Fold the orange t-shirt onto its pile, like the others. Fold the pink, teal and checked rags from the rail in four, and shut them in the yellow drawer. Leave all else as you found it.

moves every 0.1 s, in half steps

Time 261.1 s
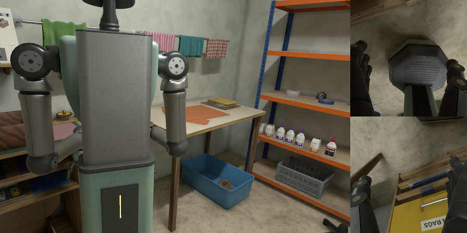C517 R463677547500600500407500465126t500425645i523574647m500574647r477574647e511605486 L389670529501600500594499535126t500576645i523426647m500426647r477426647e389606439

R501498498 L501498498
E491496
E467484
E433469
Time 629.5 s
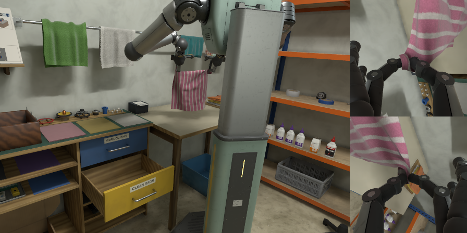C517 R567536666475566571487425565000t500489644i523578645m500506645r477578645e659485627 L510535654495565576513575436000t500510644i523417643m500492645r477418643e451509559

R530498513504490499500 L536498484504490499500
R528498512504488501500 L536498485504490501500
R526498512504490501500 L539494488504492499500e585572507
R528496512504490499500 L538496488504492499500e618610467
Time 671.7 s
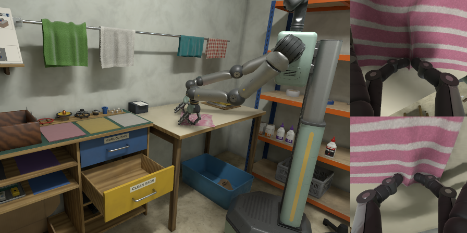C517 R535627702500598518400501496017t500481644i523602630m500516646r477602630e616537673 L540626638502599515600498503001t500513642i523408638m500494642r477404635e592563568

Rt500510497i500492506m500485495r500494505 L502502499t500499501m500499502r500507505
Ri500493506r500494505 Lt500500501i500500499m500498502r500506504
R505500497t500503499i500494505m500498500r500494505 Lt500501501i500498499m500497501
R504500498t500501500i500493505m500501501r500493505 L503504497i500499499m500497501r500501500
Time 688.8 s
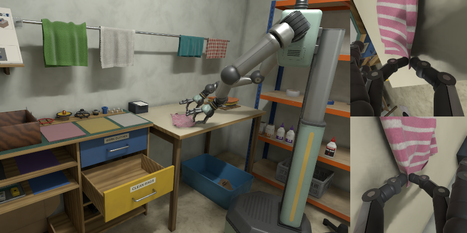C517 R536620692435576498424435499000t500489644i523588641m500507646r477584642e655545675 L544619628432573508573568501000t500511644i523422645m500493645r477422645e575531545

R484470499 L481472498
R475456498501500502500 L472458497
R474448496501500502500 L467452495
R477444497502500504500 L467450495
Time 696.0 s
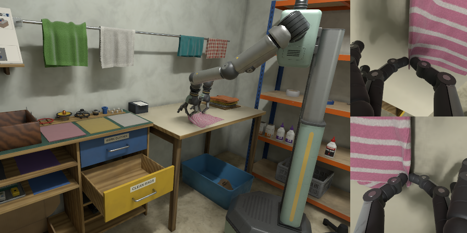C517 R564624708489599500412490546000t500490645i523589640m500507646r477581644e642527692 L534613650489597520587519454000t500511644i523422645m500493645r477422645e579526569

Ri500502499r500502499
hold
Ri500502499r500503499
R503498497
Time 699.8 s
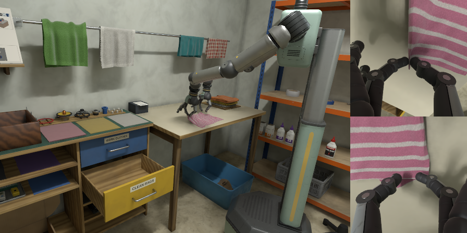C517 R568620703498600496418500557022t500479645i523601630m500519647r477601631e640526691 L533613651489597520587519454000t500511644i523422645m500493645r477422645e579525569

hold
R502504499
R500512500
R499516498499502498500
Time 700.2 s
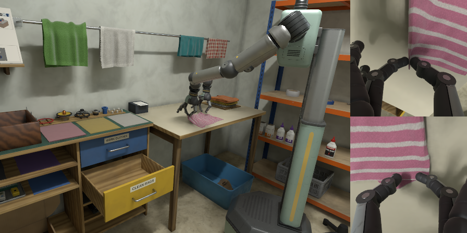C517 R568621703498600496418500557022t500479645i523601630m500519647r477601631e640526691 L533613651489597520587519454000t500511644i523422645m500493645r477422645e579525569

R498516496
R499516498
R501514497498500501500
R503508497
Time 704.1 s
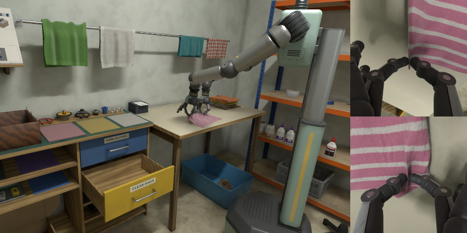C517 R567627704498600495419502558002t500489644i523597634m500508645r477594636e635525687 L533613651489597520587519454000t500511644i523422645m500493645r477422645e579525570

Rt500504498i500502498m500493497r500507494
Rt500507497i500494505m500490496r500499501
R503500497r500494504
Rt500507498i500494505m500489496r500494505
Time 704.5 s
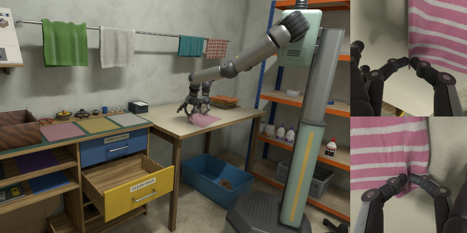C517 R567628704498600495419502558000t500489643i523595636m500507644r477594636e635525687 L533613651489597520587519454000t500511644i523422645m500493645r477422645e579525570

Rt500507497i500493505r500493505
Rt500508497m500489495r500493504
Ri500496503r500495503
Ri500497502r500495503
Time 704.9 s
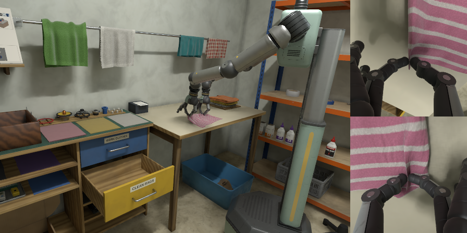C517 R567627704498600495419502558000t500489644i523589640m500507645r477587640e635525687 L533613651489597520587519454000t500511644i523422645m500493645r477422645e579525570

Rr500494503
Ri500500499
Ri500500499r500496502
Ri500498501r500496502
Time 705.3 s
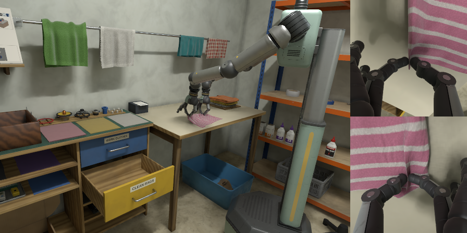C517 R567627704498600495419502558000t500489644i523587641m500507645r477581644e635525688 L533613651489597520587519454000t500511644i523422645m500493645r477422645e579525570

Ri500494503r500496502
Ri500493504r500497501
Ri500495502
Ri500496502
hold
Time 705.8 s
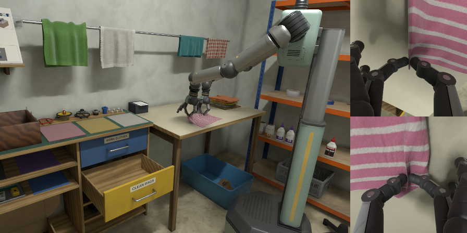C517 R567627704498600495419502558000t500489644i523579645m500507645r477578645e635525688 L533613651489597520587519454000t500511644i523422645m500493645r477422645e579525570

R503496497i500498501
R503490497501500502500
R504484498503500503500
R504474498504500505500m500488495
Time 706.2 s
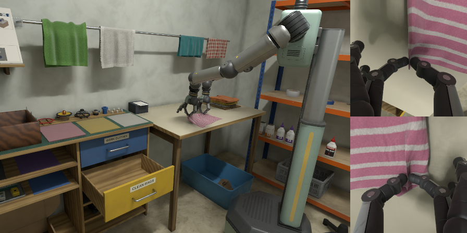C517 R567626704497600496418500558000t500489644i523578645m500507645r477578645e638526689 L533613651489597520587519454000t500511644i523422645m500493645r477422645e579525570

R504466498505498506500
R502462499505498506500
R502466499505498506500
R502468499505498506500
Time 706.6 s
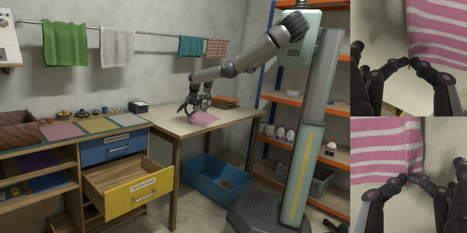C517 R567619704492600499418494557000t500489644i523578645m500506645r477578645e645529692 L533613651489597520587519454000t500511644i523422645m500493645r477422645e579525569

R501472497504498505500
R499474498
R501482497502498504500
R501490497
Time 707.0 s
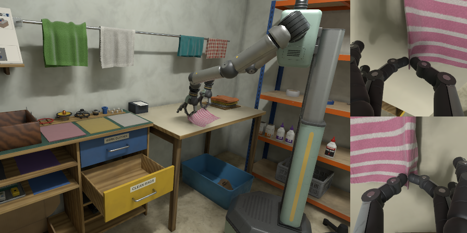C517 R567614704489599502417490555000t500489644i523578645m500506645r477578645e648529694 L533613651489597520587519454000t500511644i523422645m500493645r477422645e579525570

hold
hold
R501496497
hold
R502492499 L503494497501500502500
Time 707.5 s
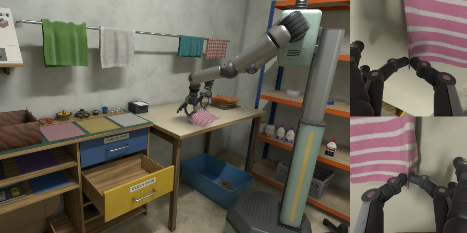C517 R567614704489599501417490555000t500489644i523578645m500506645r477578645e648529694 L533613651489597520587519454000t500511644i523422645m500493645r477422645e579525570

R502480499504498505500 L505480496503500505500
R502466499507496510500 L505466496504500509500
R504454500508496514500 L507454497508502512500
R503446501509496516500 L508448494508502514500
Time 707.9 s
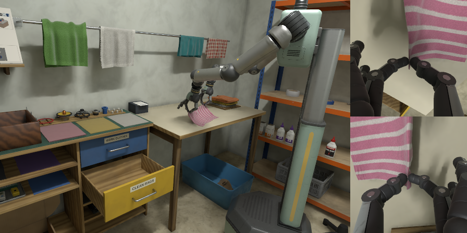C517 R567606704481598506417481552000t500489644i523578645m500506645r477578645e654531696 L534606650482595524584528454000t500511644i523422645m500493645r477422645e579529563

R501444502510494517500t500509497 L507446492507502515500
R498448501512494517500 L506448493507500515500
R498450501512494517500 L505450491507500515500
R496450500510492517500t500509496m500487494 L504452489507498515500
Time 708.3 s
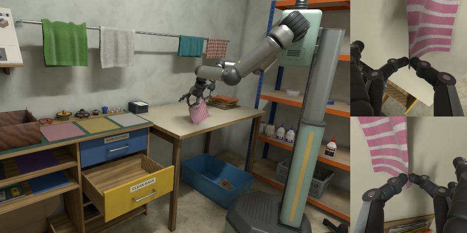C517 R566597705470595512418468547000t500490644i523578645m500507645r477578645e662531700 L535596649472592528581538456000t500511644i523422645m500493645r477422645e579533553

R491448500508490518500 L503448488507492515500
R481444498508488518500 L501446484507488515500
R475446494508488518500 L498446481507488515500e496502473
R471450494510488517500 L494450478507488515500e493498475
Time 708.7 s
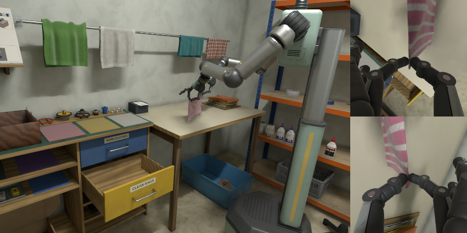C517 R561584704455588515420452536000t500490644i523578645m500507645r477578645e668530703 L534583646459586530579550465000t500511644i523422645m500493645r477422645e579534547

R465454492510488517500 L494454478507488515500
R463462491508488516500 L494464477507488515500
R463474491508488516500 L491476480506488513500
R460484490507488515500e495492504 L488486479505486511500
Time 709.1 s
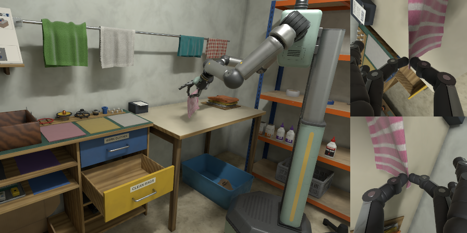C517 R553578703445582516423442527000t500490644i523578645m500507645r477578645e668529705 L532577642449581530577558473000t500511644i523422645m500493645r477422645e578534540

R459494488505488511500 L486494480502486510500
R457496487503488507500 L485498481502488508500
R451498485503490505500 L482498480501488506500
R449498484501490506500 L480496481501488506500
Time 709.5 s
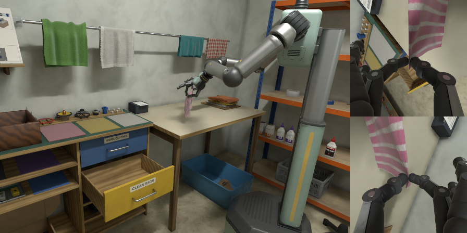C517 R541577700438578512425437518000t500490644i523578645m500507645r477578645e664528704 L528576638441577525575564483000t500511644i523422645m500493645r477422645e576532536

R448498482501488506500 L477498480501488506500
R445498481503488505500 L475500479500488504500
R444498479503490505500 L475498479500490504500
R442500480501490506500 L472498478501488506500
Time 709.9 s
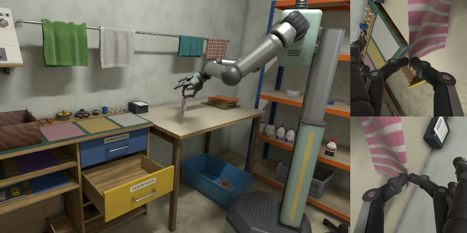C517 R529577697434575508426434511000t500490644i523578645m500507645r477578645e655527700 L522576633436574520574567489000t500511644i523422645m500493645r477422645e574530535

R445500481501490506500 L472498478501488506500
R449498484503490505500 L473500479501488506500
R449498486503488505500 L475500483501488506500
R454500486501488506500 L475498485500488504500
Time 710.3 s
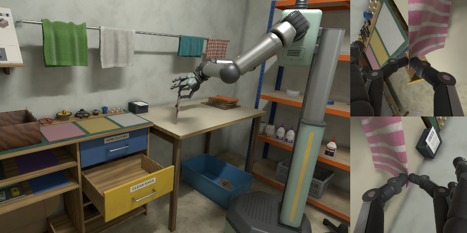C517 R517578694431572503428431504000t500490644i523578645m500507645r477578645e645525696 L516576629431571514572570496000t500511644i523422645m500493645r477422645e571527533

R459500488501490506500 L475500485500488504500
R466502489503490505500 L477502488501490506500
R472508493501494506500 L481508491500492509500
R481516498500496509500 L484516494500496509500
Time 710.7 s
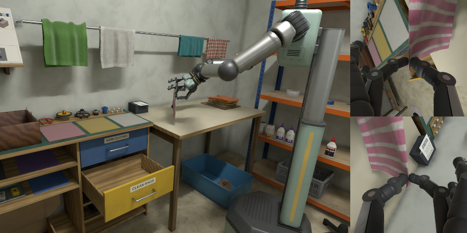C517 R509579692428569499431428500000t500490644i523578645m500507645r477578645e639523693 L511578627427568509568573501000t500511644i523422645m500493645r477422645e569524534

R488522497500498509500 L487520495500498509500
R493522499501500506500 L492520497
R499510498 L497510497
L502502499501500502500
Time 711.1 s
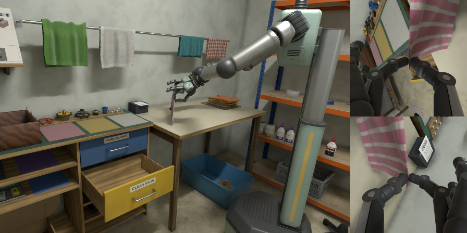C517 R508583692425566499434425499000t500490644i523578645m500507645r477578645e638524691 L509582627425566508566575501000t500511644i523422645m500493645r477422645e567522535

hold
hold
R502498499
hold
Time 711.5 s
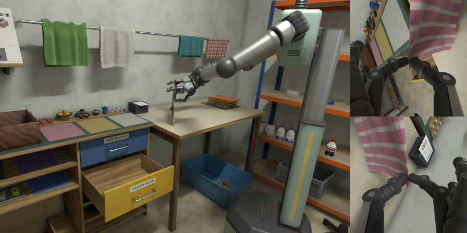C517 R508583692425566499434425499000t500490644i523578645m500507645r477578645e638524691 L509582627425565508565576501000t500511644i523422645m500493645r477422645e566521535

hold
L503500501
hold
hold
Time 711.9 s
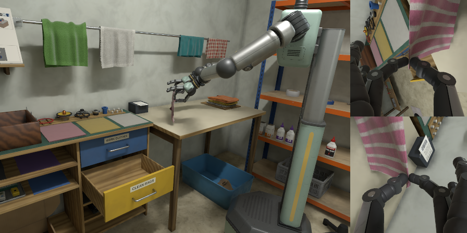C517 R508583692425566499434425499000t500490644i523578645m500507645r477578645e638524691 L509582627425565508565576501000t500511644i523422645m500493645r477422645e567521536

hold
hold
hold
hold
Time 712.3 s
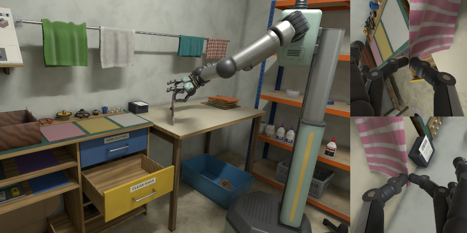C517 R508583692425566499434425499000t500490644i523578645m500507645r477578645e638524691 L509582627425565508565576501000t500511644i523422645m500493645r477422645e567521536

hold
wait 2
R506508499499500503500 L506508499
R513520500 L511520499e495494509
R520530500500500504500 L517528499499502503500
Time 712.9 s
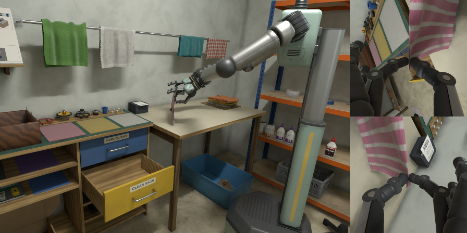C517 R509586692424565499435424499000t500490644i523578645m500507645r477578645e639525691 L510585627424565509565576501000t500511644i523422645m500493645r477422645e566521536

R524534500501500506500 L520530500500502504500
R529534500 L524532500
R530532499 L528532498
R530530499 L532532498
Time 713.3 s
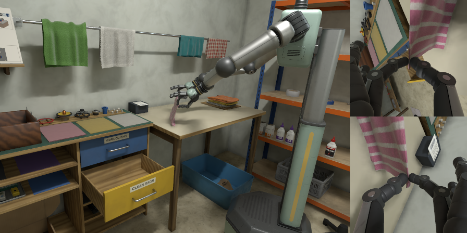C517 R514593693423564499436423499000t500490644i523578645m500507645r477578645e645530691 L514591628423564509564577501000t500511644i523422645m500493645r477422645e566521538

R532530498501500502500 L534530498501500502500
R535530499e523510507 L537530499
R538528500 L537528499
R538528500498500501500 L539528500498500501500
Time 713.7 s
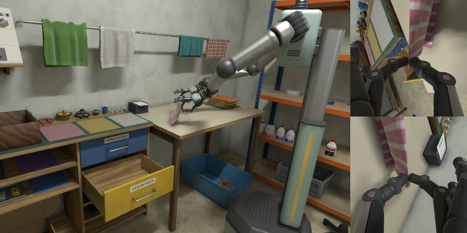C517 R521600693422563499437422499000t500490644i523578645m500507645r477578645e651533692 L522598627423563509563577501000t500511644i523422645m500493645r477422645e567522540

R537526499499500503500 L538526500
R537528499 L537528499501500502500
R538528500 L537528499501500502500
R538528500 L538528500
